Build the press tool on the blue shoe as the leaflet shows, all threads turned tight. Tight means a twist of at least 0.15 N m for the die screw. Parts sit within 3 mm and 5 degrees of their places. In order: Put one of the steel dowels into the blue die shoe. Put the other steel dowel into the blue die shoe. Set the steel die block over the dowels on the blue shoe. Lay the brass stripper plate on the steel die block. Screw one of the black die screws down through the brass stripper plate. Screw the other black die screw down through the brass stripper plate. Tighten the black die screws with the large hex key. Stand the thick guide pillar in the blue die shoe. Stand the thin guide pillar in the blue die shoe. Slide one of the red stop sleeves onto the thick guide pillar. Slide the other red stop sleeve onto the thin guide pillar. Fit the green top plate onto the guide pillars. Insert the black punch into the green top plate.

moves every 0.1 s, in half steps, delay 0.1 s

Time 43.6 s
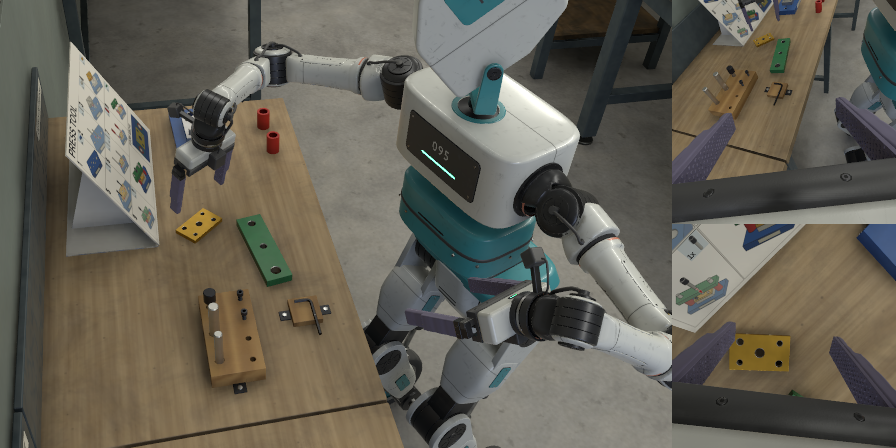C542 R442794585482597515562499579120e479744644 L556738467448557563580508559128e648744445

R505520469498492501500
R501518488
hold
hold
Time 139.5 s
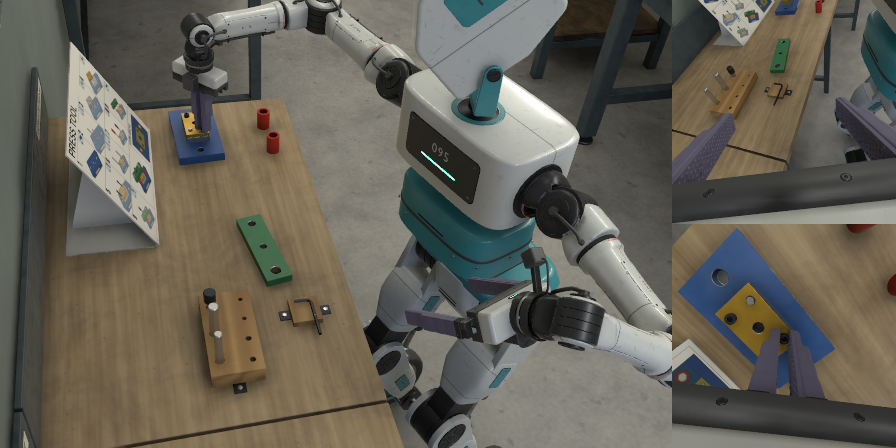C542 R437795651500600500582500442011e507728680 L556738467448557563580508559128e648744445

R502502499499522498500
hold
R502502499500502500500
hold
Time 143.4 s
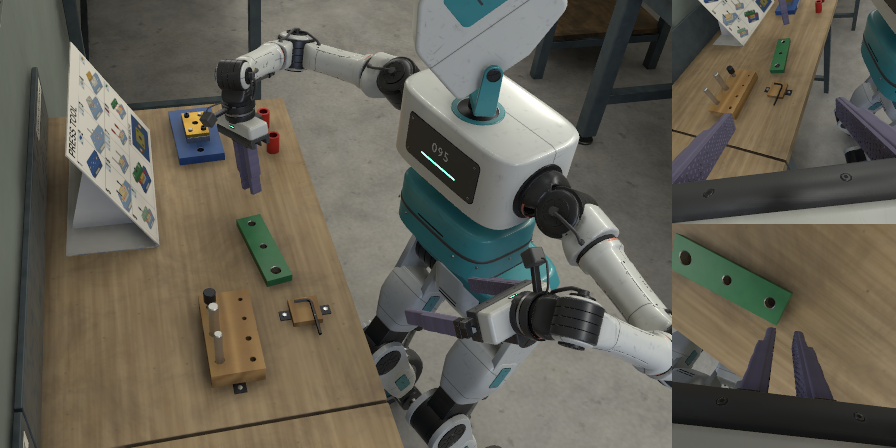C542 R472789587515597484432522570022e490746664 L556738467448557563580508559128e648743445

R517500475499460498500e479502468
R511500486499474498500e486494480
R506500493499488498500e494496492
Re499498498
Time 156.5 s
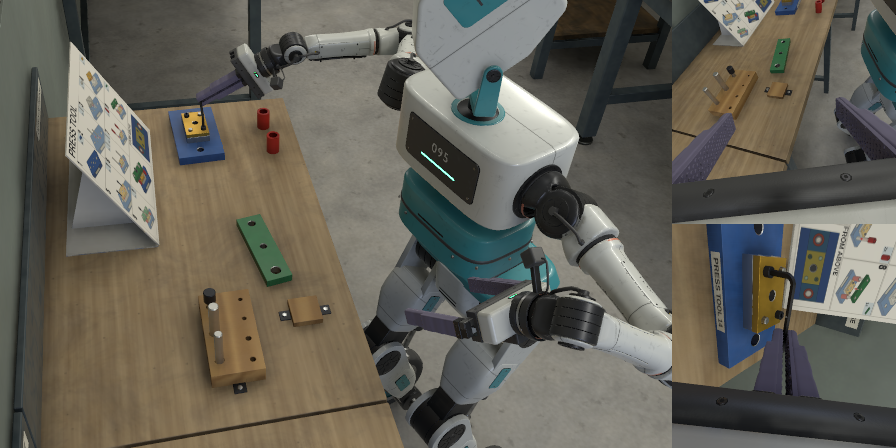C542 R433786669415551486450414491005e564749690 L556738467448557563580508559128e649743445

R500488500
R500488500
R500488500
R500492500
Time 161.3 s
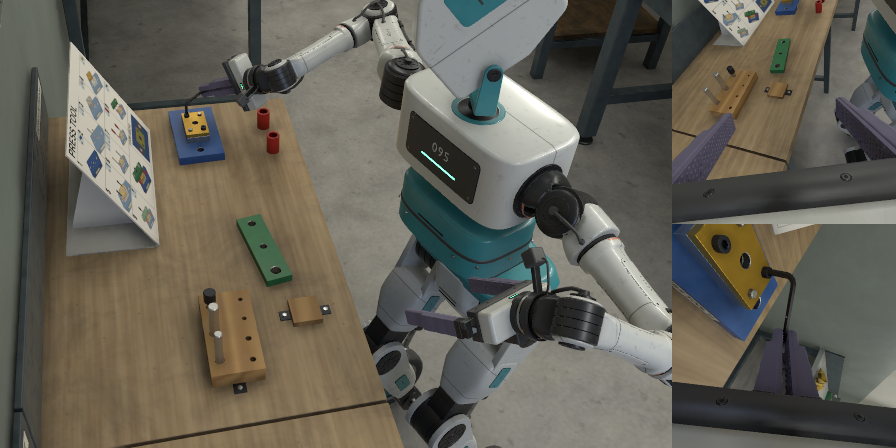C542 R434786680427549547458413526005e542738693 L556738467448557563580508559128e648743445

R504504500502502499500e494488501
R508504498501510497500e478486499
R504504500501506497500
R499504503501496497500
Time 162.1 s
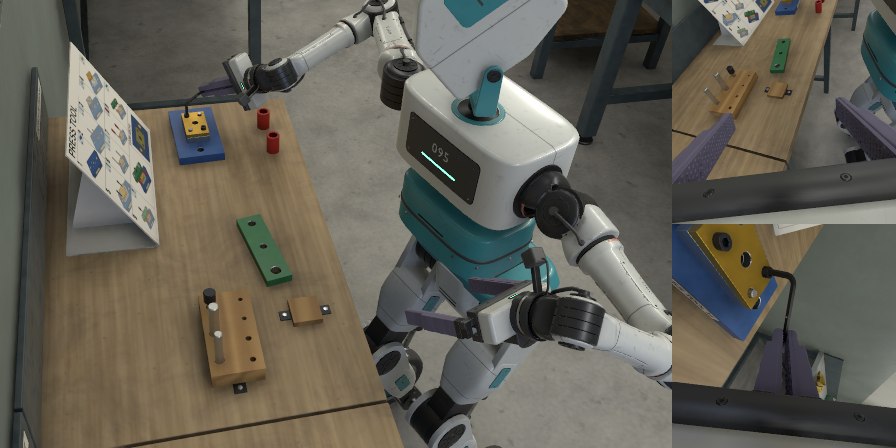C542 R434786680426549545457413525005e543735693 L556738467448557563580508559128e648744445

R503504497502506499500
R497506499501496497500
hold
R501506502
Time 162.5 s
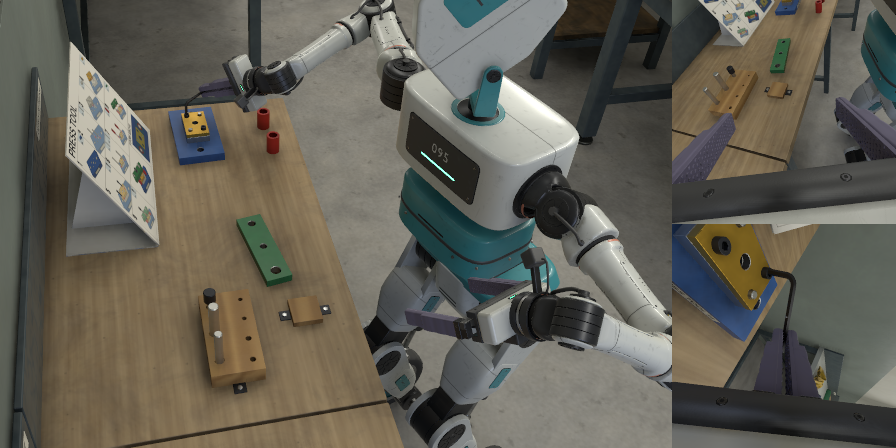C542 R434786680426549547459413526005e541735693 L556738466448557563580508559128e648744445

hold
hold
R503498501502500499500
R503490503e498486501
R503480505503500503500e492446497
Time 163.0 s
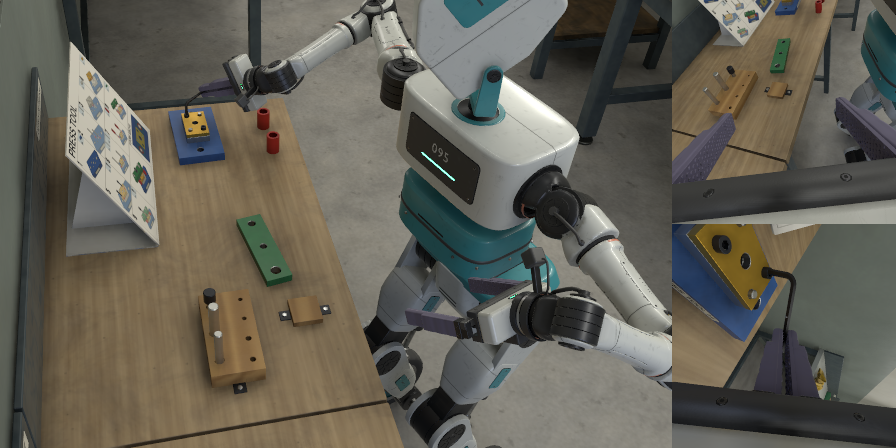C542 R434786680426549547459413526005e542735693 L556738467448557563580508559128e648744445

R500480500504500505500e480422494
R497488495e482448495
Re489482496
R500500500
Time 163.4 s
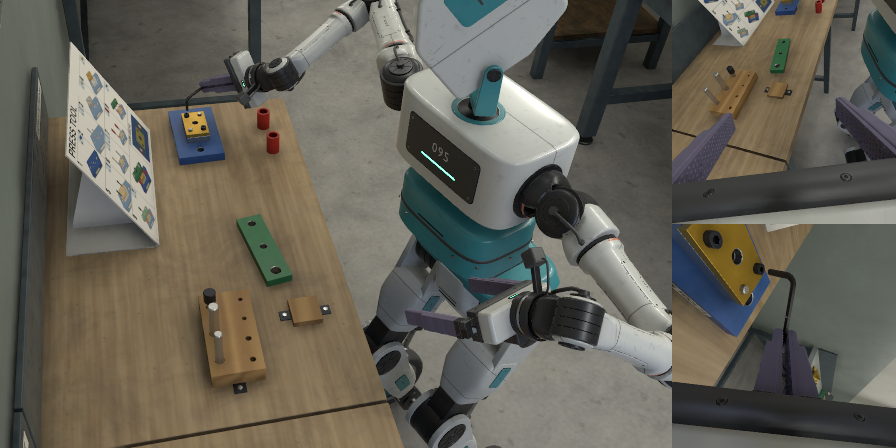C542 R434782680425546548460411523005e539724692 L556738466448557563580508559128e648743445

hold
hold
R501498502 L500506500
Re509510500 L500514500e500514500
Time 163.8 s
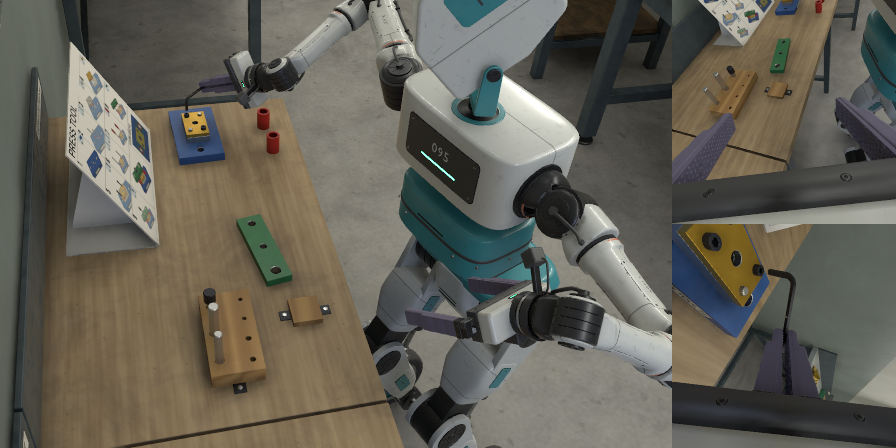C542 R434782680426546548460411524005e538723692 L556738467448557563580508559128e648744445

R500498500e512520501 L500524500e497526499
Re513528500 L500530500e497532499
Re513530500 L500532500e500534500
R500500500e512532501 L500532500e500534500
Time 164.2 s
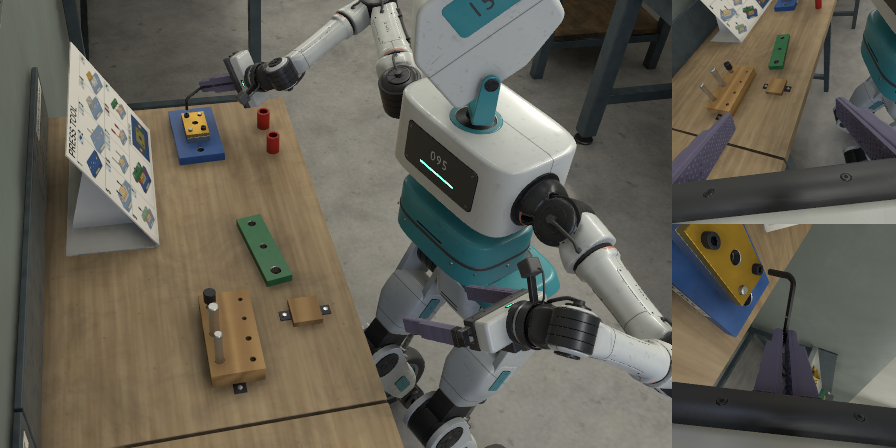C542 R435782680426546548460411524005e540727692 L555744467448557563580508559128e648748445

Re510528502 L500530500e500530500
Re507522501 L500526500e500526500
R500502500 L500518500e500518500
Le500508500
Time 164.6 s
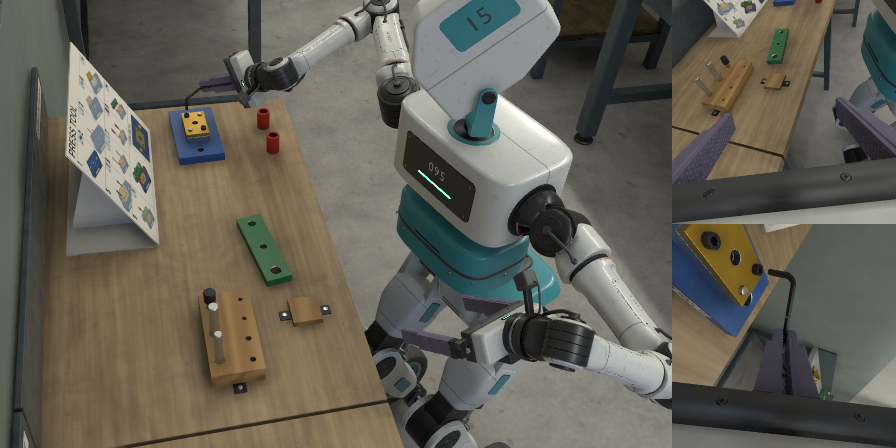C542 R434782680425546548460411524005e543733692 L555750467448557563580508559128e648755445

hold
hold
hold
R498506501499502498500
R496512502497506495500
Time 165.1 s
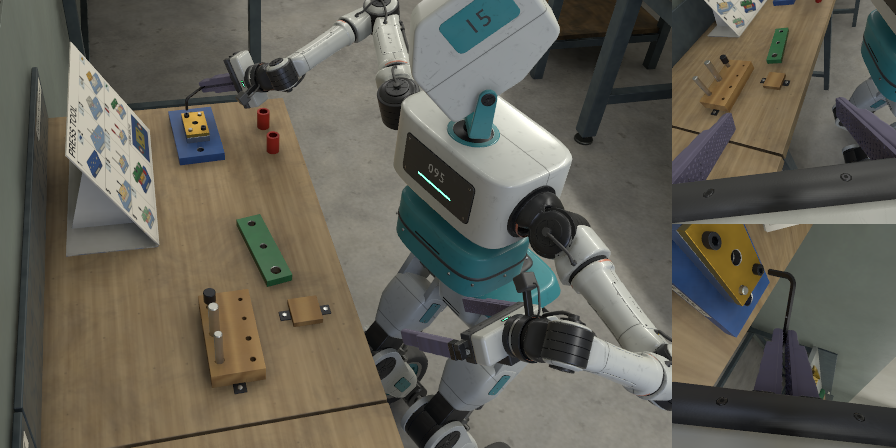C542 R435782680426546548460411524005e543734692 L556751467448557563580508559128e648756445

R497512499
R499510498
R500506500
R500506500
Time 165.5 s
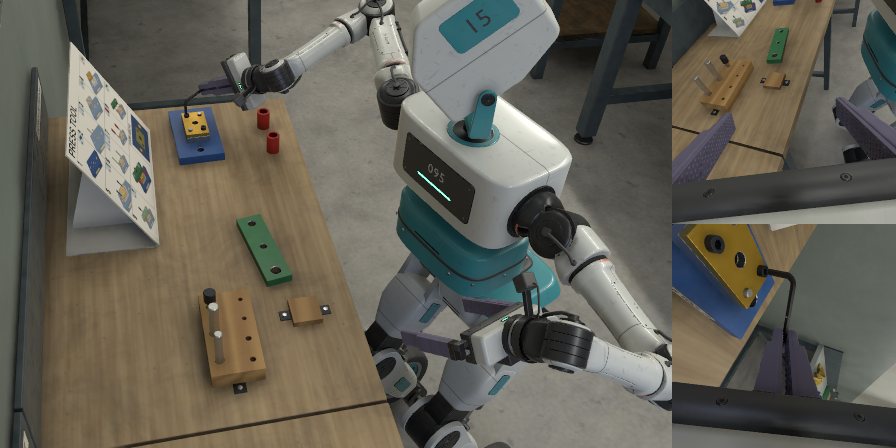C542 R434784680428549550459413526005e540734692 L555751467448557563580508559128e648756445

R500506500
R500506500
R500506500
R500508500
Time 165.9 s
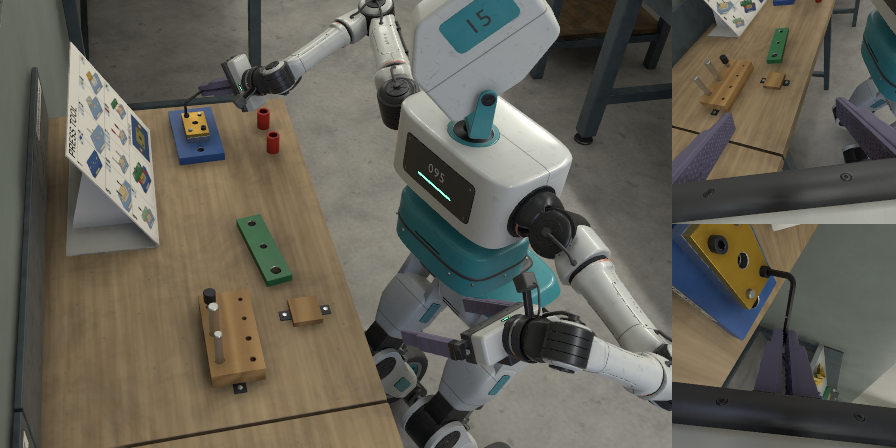C542 R434785680428548549459412526005e540734692 L556751467448557563580508559128e648756445

hold
hold
R500502500502498499500
R500496500503496503500
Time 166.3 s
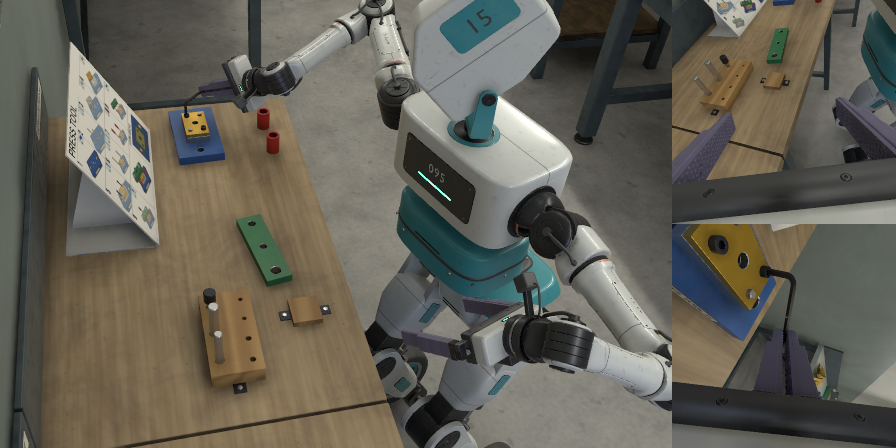C542 R434786680427548549460412526005e540734692 L556751467448557563580508559128e648756445

hold
hold
R500500500500498500500
hold
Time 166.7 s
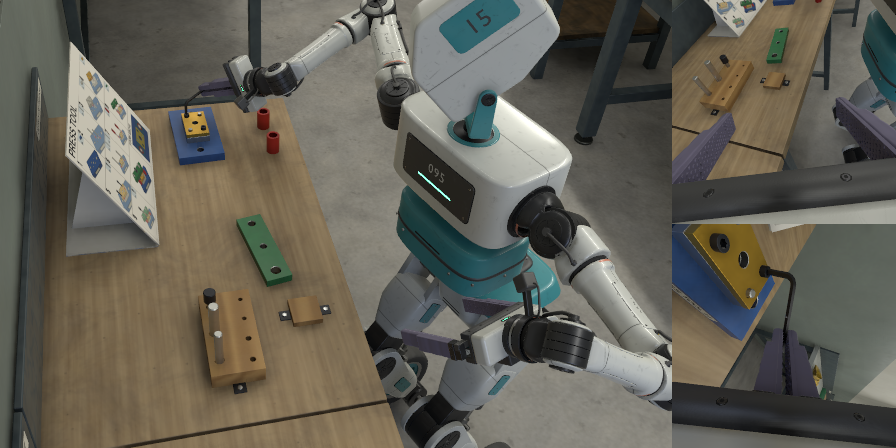C542 R434785680426546549461411524005e541734692 L556751467448557563580508559128e648756445

R500502500
R500504500
R499504498
R499504498
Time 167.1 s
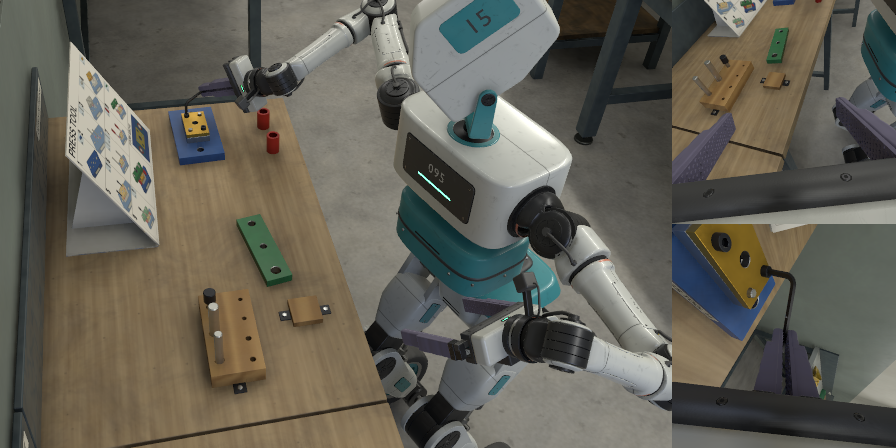C542 R434785680425546548460411524005e541734692 L556751467448557563580508559128e648756445

R497504499500496500500
R497502499500494500500
R501502497500502500500
R506500495500510500500
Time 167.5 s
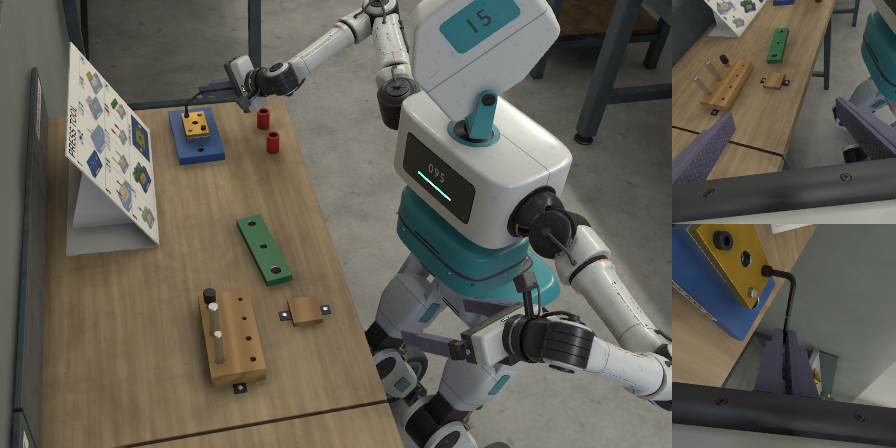C542 R434786680424546547460411523005e543733692 L556751467448557563580508559128e648756445

R504500498500506500500
R497500503500496500500
R495500504500490500500
R495500504500492500500
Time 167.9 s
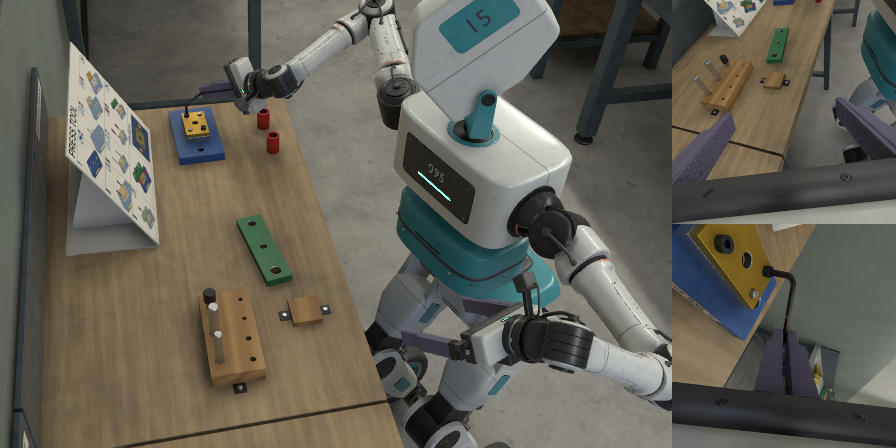C542 R434786680426546549461411524005e541734692 L556751467448557563580508559128e648756445

R500500500500504500500
R503500497500512500500
R501500497500506500500
R498502501500496500500
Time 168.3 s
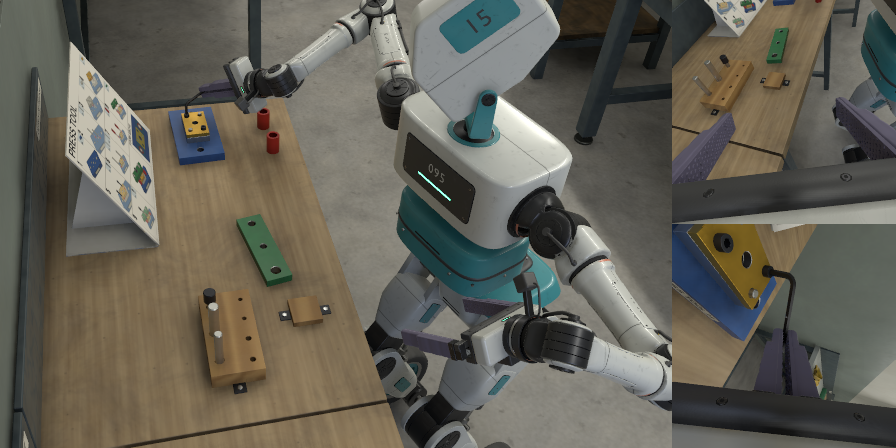C542 R434786680426546550461411524005e540734692 L556751467448557563580508559128e648756445

hold
R500502500
hold
hold
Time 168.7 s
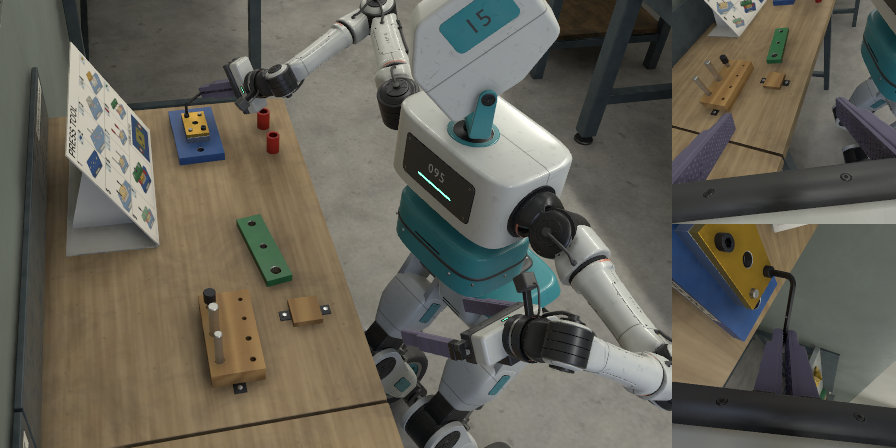C542 R434786680426546548461411524005e541733692 L556751467448557563580508559128e648756445

R505500496500510500500
R510500493500518500500
R512500492500522500500
R511500490498522501500
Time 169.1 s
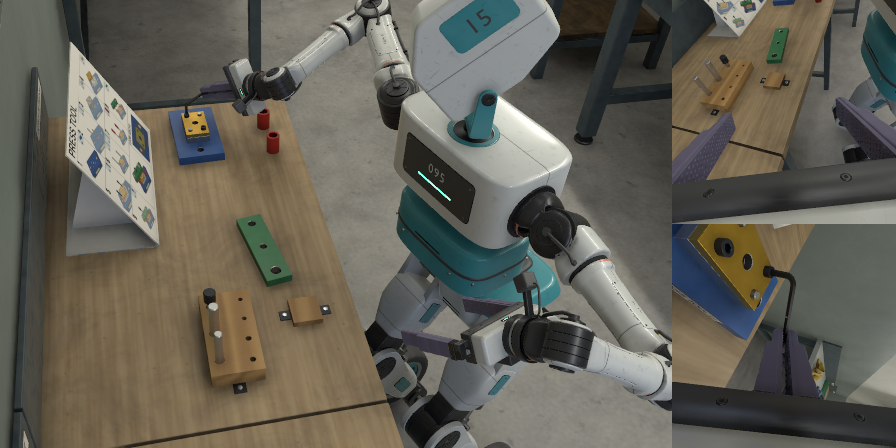C542 R435786679429546554462411526005e537735691 L556751467448557563580508559128e648756445

R511500490500522500500
R510500489500522500500
R510502489498522501500
R510502489498520501500
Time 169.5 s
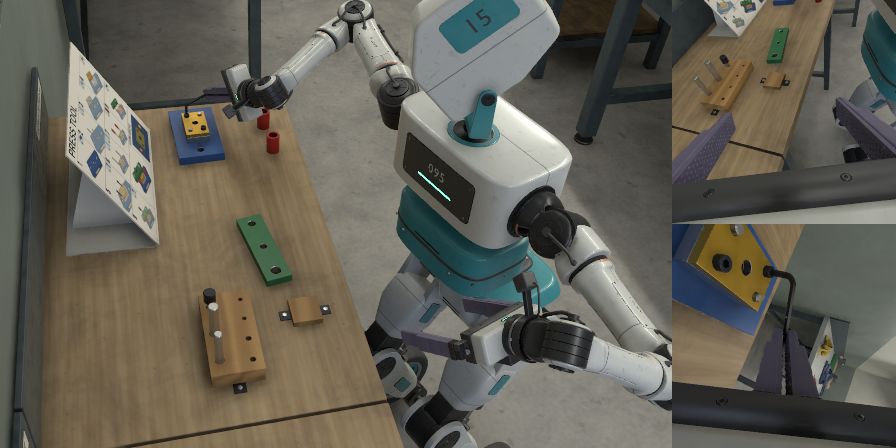C542 R438786678439546565467411532005e526738689 L555751467448557563580508559128e648756445

R507500492498514501500
hold
R501500497
R501500497500500500500
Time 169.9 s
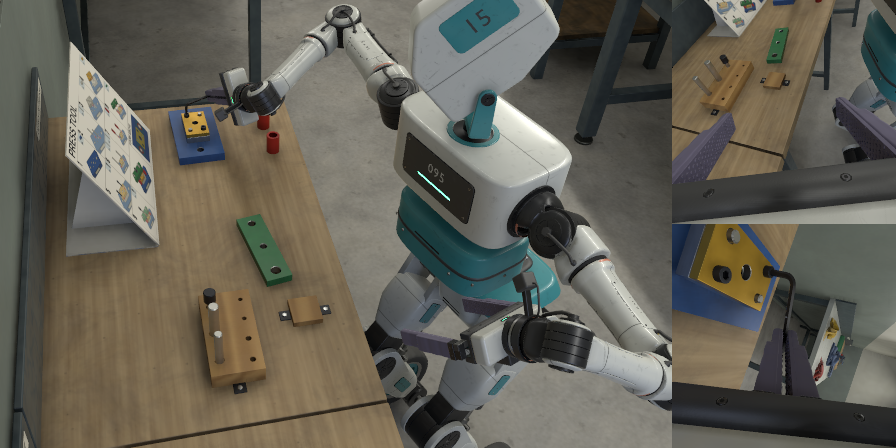C542 R439786676446546570471411536005e520740687 L555751467448557563580508559128e648756445

R499500498500498500500
R496500502500490500500
R494500505498484501500e537494514
R494500505498486501500
